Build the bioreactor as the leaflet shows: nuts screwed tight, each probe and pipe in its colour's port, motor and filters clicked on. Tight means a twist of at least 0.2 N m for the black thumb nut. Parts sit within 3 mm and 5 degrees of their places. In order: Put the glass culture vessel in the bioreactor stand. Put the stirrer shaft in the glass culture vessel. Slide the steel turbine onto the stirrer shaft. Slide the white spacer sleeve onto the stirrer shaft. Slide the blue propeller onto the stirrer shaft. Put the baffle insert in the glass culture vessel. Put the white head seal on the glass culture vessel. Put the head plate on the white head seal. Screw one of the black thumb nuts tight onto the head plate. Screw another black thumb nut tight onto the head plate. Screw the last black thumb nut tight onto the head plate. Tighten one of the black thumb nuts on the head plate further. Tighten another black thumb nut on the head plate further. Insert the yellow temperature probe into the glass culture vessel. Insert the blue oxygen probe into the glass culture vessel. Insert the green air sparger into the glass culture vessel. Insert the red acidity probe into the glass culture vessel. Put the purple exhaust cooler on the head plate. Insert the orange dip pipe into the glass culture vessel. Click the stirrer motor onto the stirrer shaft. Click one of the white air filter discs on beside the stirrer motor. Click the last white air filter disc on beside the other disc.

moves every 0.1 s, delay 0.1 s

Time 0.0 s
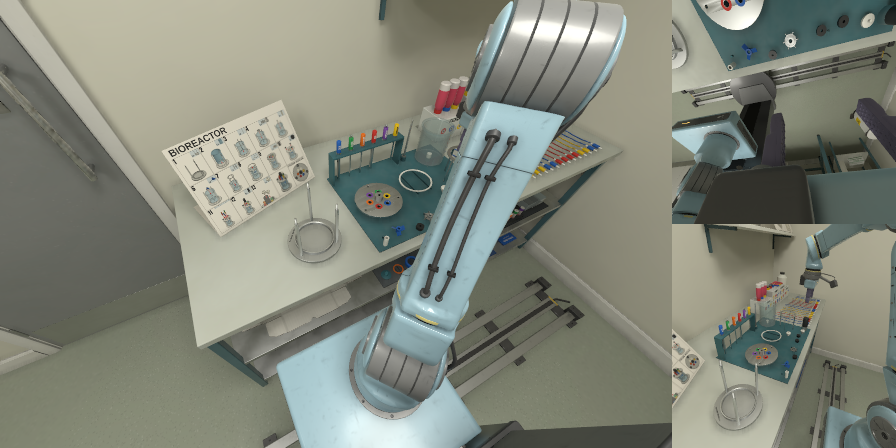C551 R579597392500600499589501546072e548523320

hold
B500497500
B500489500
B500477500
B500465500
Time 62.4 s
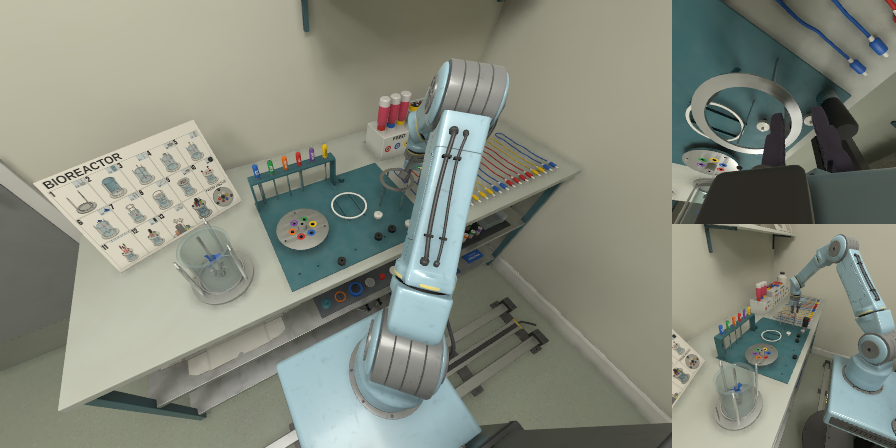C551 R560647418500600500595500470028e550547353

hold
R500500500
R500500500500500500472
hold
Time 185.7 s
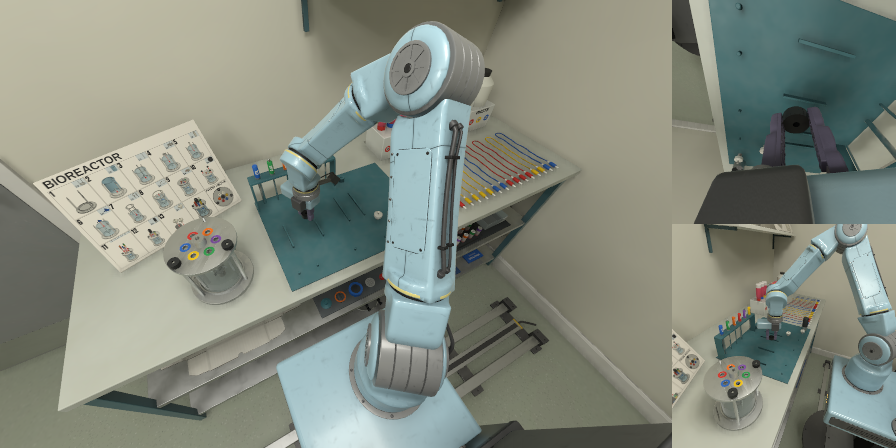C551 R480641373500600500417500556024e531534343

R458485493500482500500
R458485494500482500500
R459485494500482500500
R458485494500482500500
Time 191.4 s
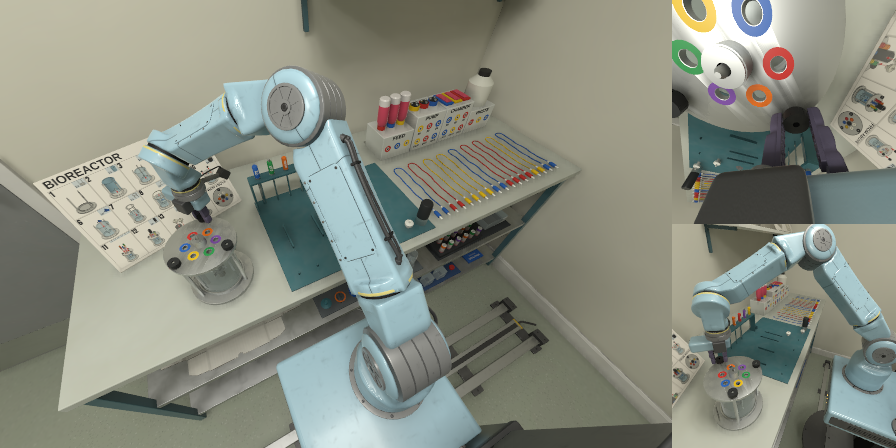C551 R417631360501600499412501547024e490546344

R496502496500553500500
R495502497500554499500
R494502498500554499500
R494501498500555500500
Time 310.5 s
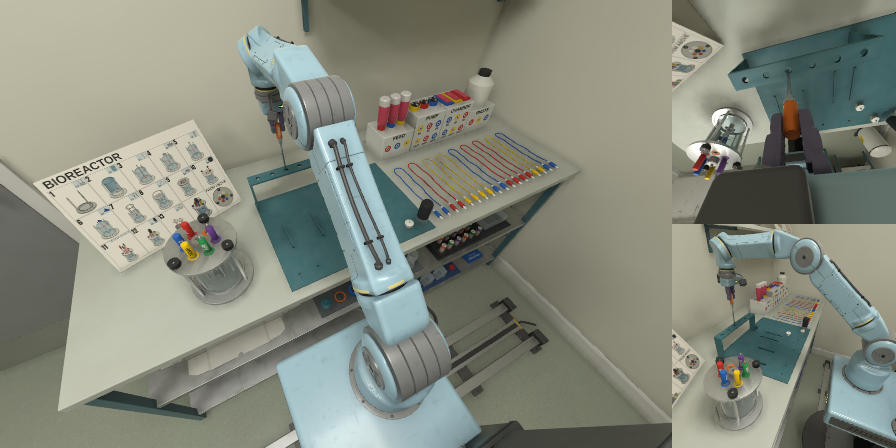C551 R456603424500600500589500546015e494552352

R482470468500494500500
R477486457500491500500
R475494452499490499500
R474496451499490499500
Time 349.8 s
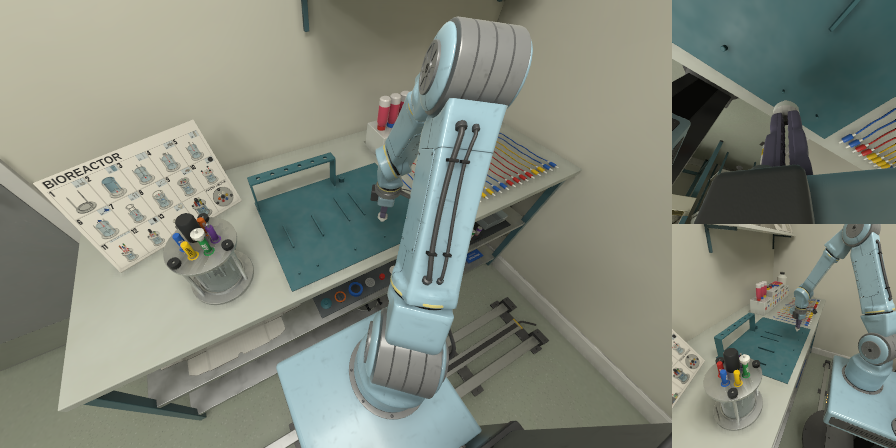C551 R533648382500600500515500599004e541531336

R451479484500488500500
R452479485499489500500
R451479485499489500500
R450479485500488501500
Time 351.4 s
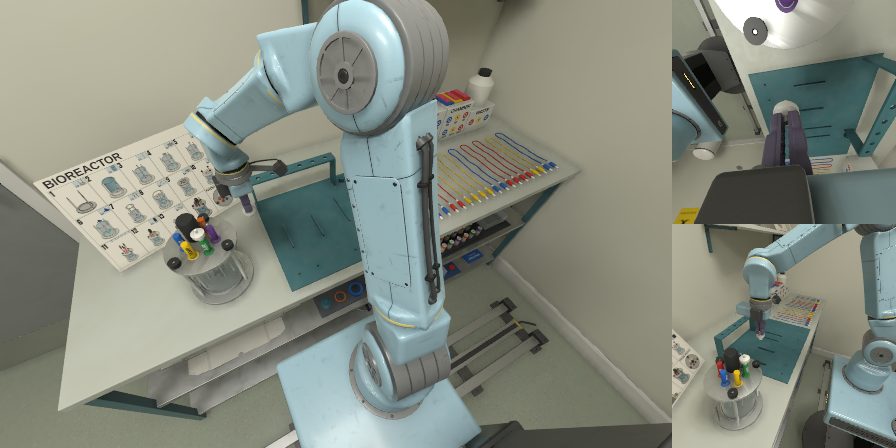C551 R448611354500600500446500584004e511521316

R454480486500489500500
R463484488500491500500
R474489492500494500500
R488494496
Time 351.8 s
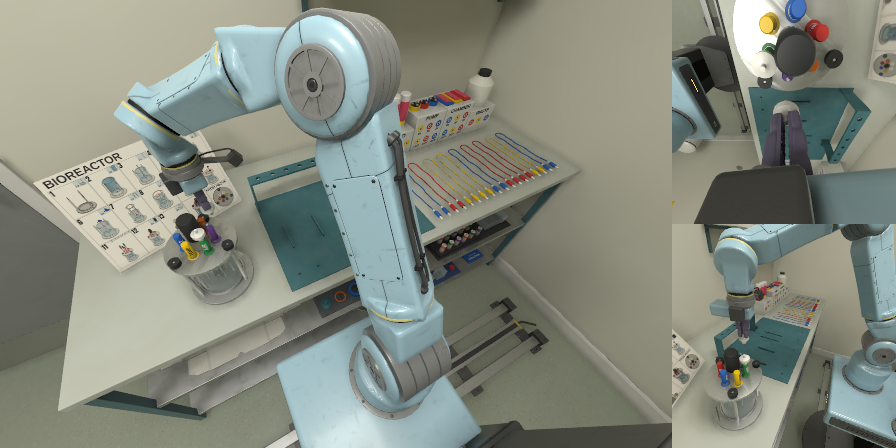C551 R430603348501600500434500575004e503525319

R496498499
R500500500
hold
hold
hold
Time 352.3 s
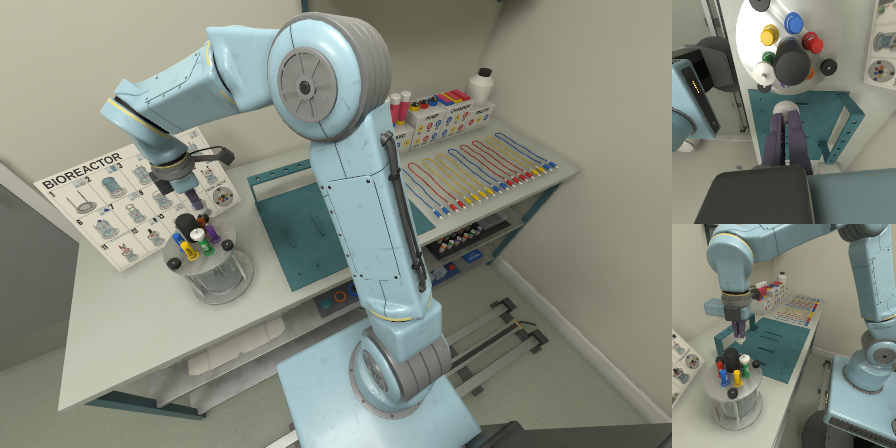C551 R428602347501600500433500574004e501526319

hold
R500507500499499501500
R499513500498499502500
R498515500
R498514500
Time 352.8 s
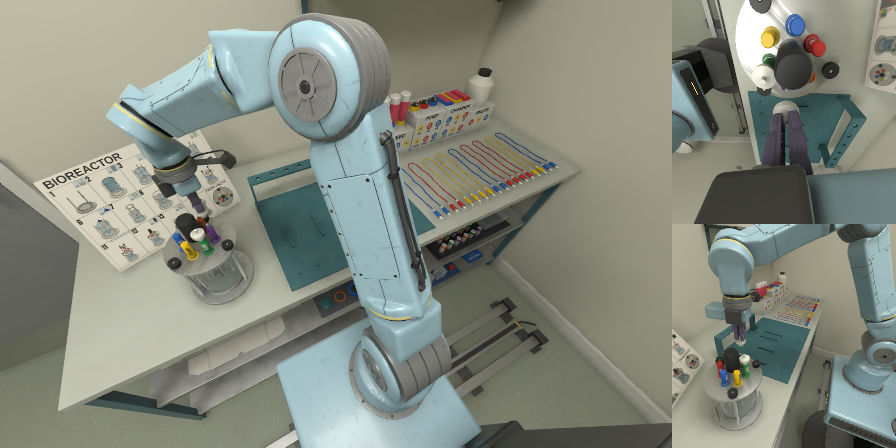C551 R428605347499600499433500574004e500526321

R498513499
R498511499
R499509500
R500508500
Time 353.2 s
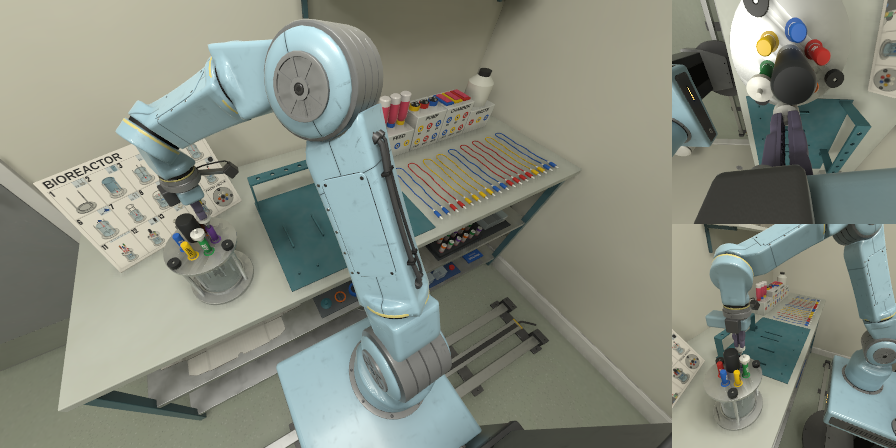C551 R427611347499600498433501574004e499528322

hold
hold
hold
R500504500
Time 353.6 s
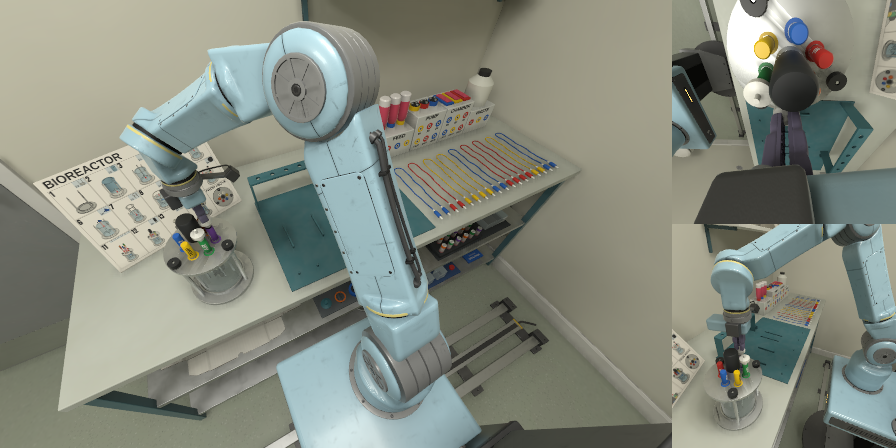C551 R427613347499600498433500574004e498528323

R500508500
R499509500
R500511500
R500514500
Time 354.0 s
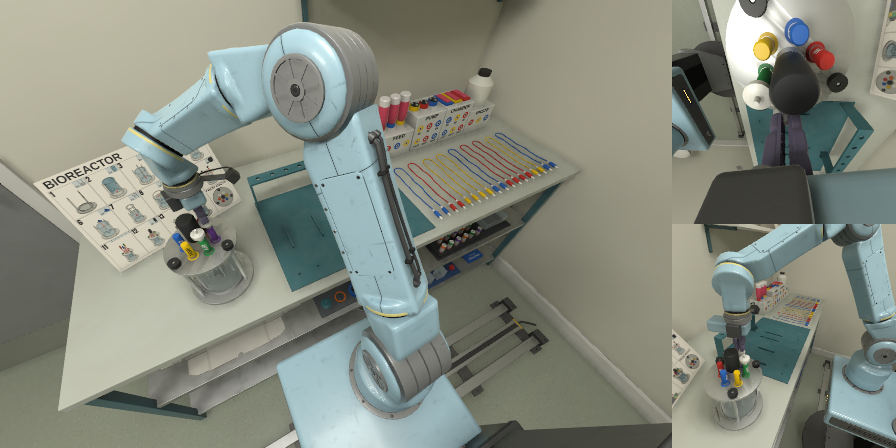C551 R427614347499600499433500574004e497529324

R500517501
hold
R500516501
R500512500
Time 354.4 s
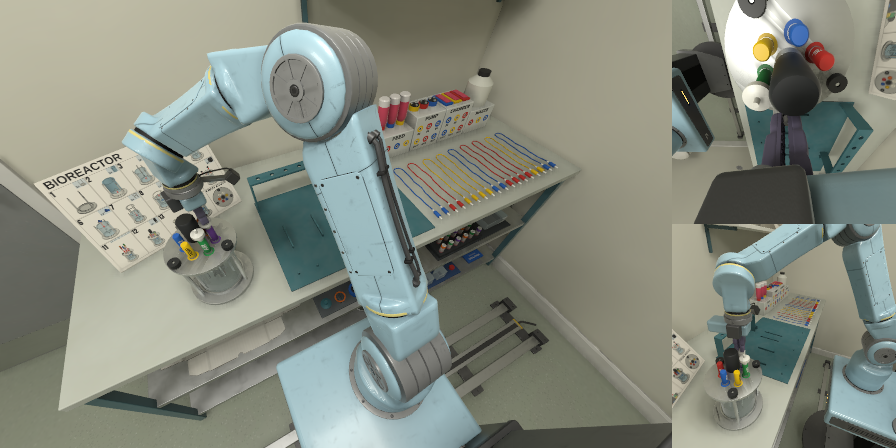C551 R426614347498600499433499574004e497529324

R500507500
R500506500
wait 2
R500503500
R500500500
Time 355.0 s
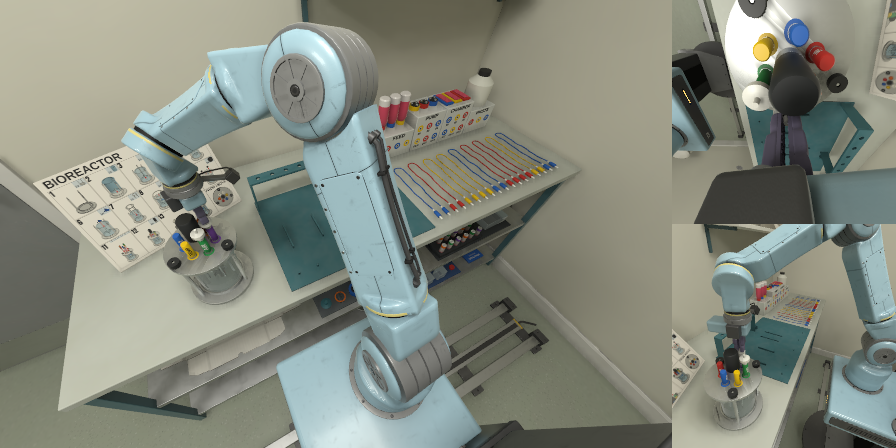C551 R427614347498600499433500574004e498528324

hold
hold
hold
R500500500500500500510
R500500500500500500508
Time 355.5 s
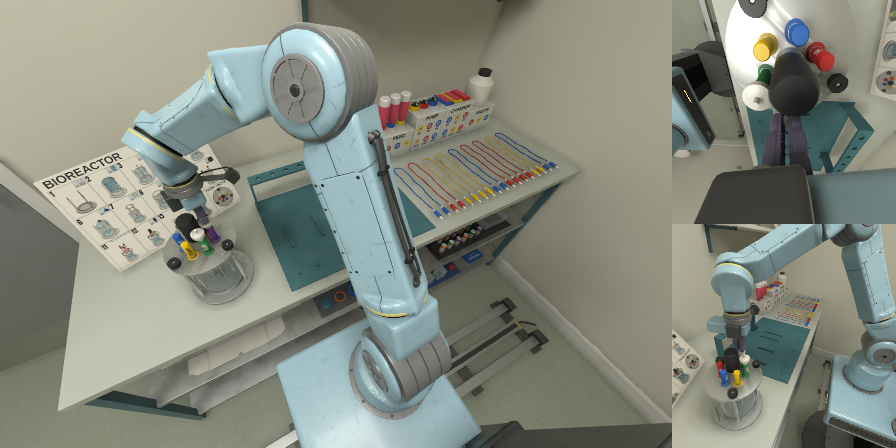C551 R427614347499600498433500574004e498528323

hold
hold
hold
R501500499
R501500498
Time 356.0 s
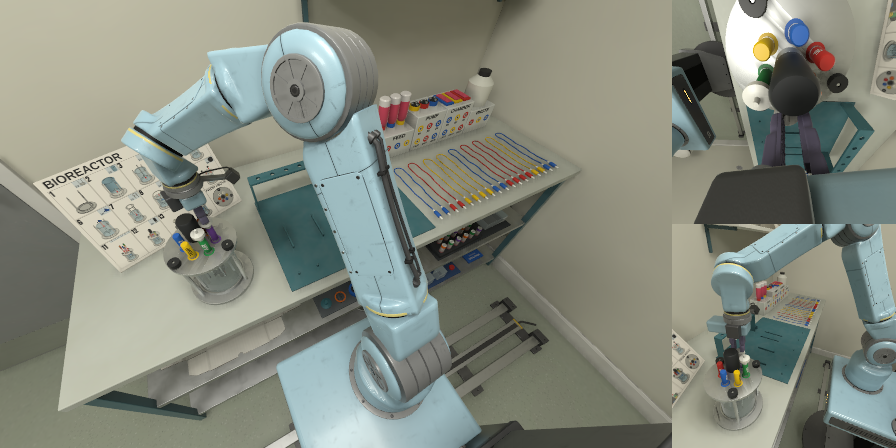C551 R427614347499600498433500574014e498528323

R501500499
hold
R500500500
hold
R500498500
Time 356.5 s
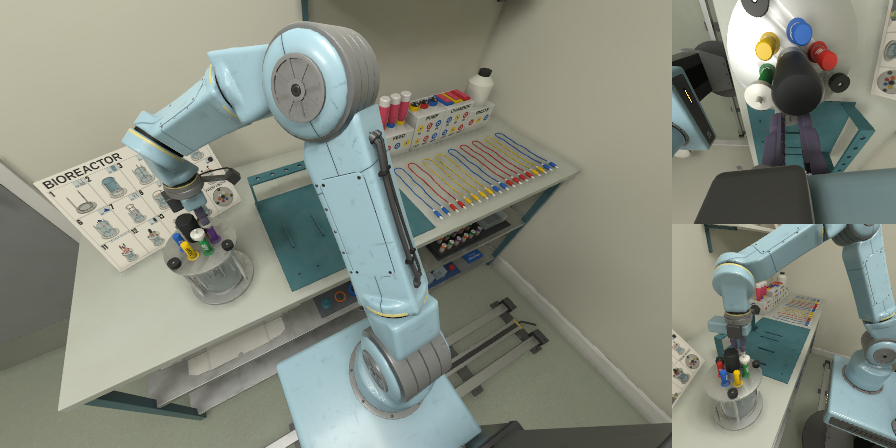C551 R427614346499600498433500574014e498528323

R500491500
R502482502500500500540
R507474510501500500540
R512471519501500500540
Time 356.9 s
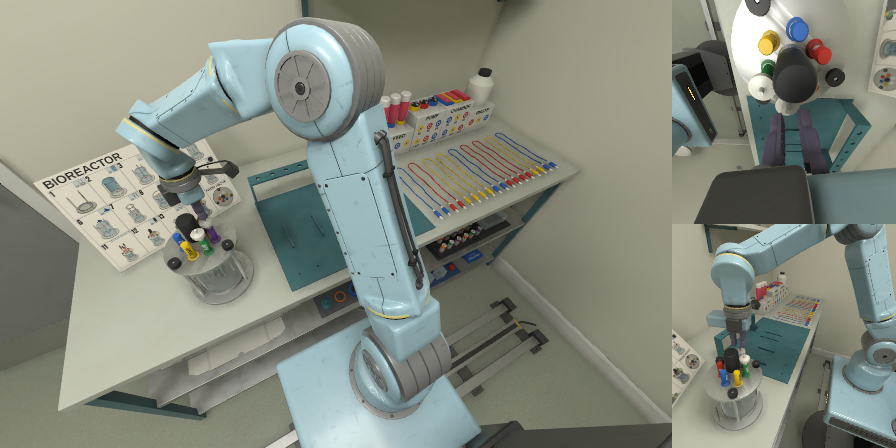C551 R428608347499600499433500574017e499527322

R514471524501500499540
R514474523500500499538
R511481519500500499500
R508487513
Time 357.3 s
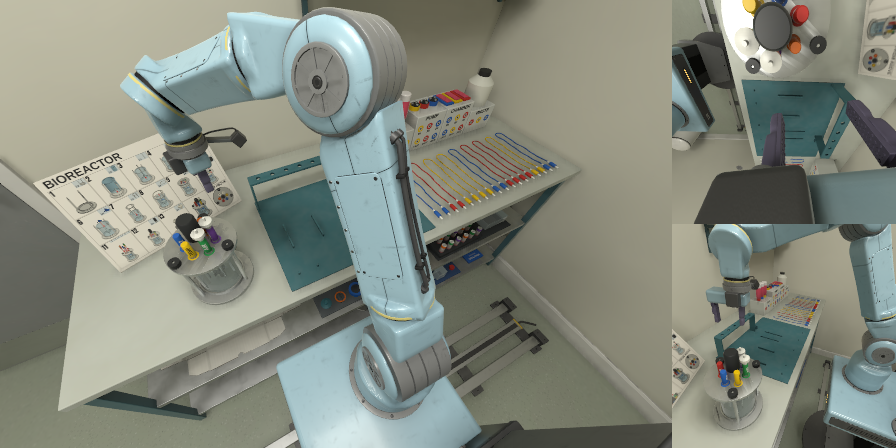C551 R433596357499600500433500574069e504525321

R504494506
hold
R500500500
hold
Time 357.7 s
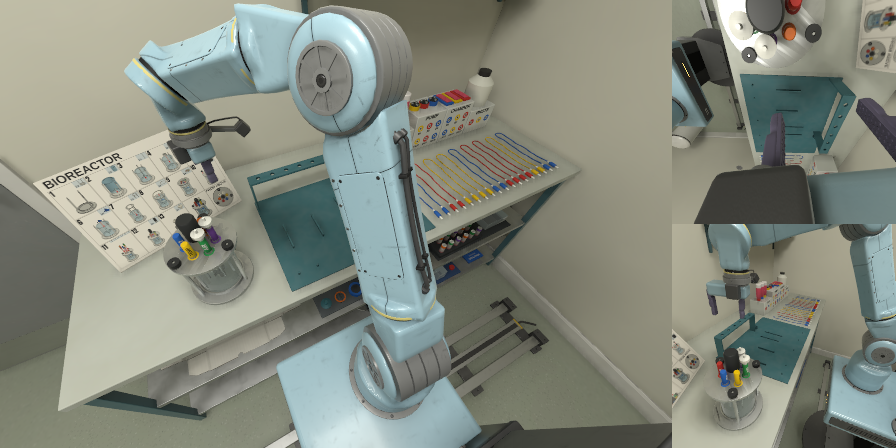C551 R435594359500600500433500574072e505525321

hold
hold
hold
hold
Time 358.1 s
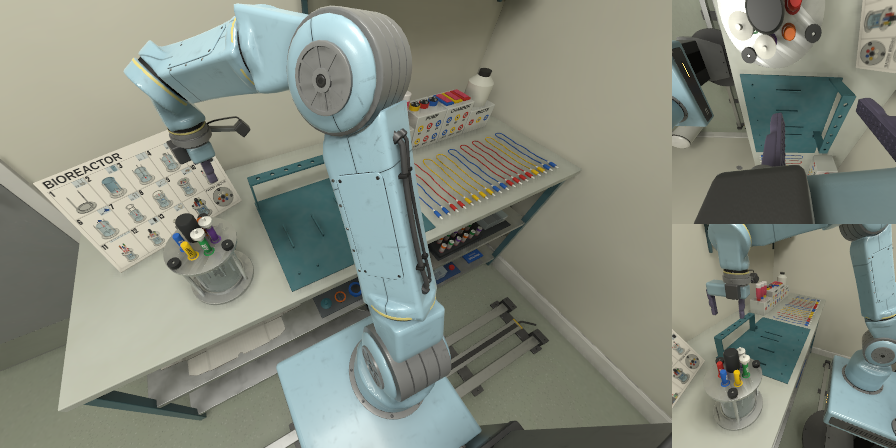C551 R435594359500600500433500574072e505525321

hold
hold
hold
hold
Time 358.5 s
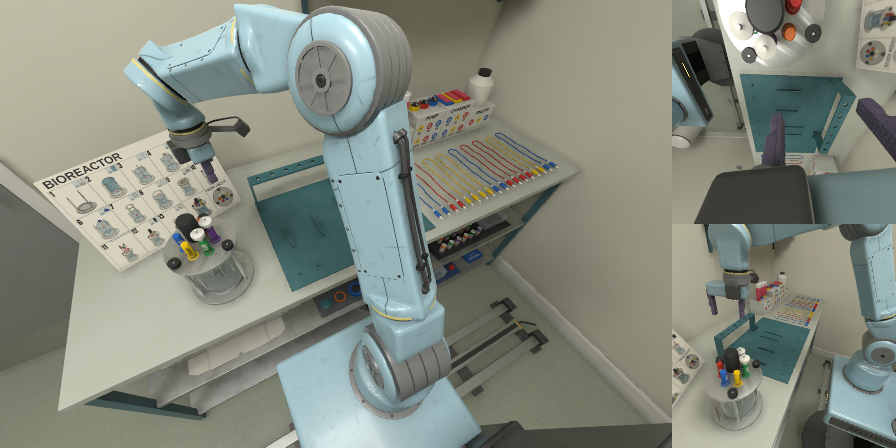C551 R435594359500600500433500574072e505525321

done
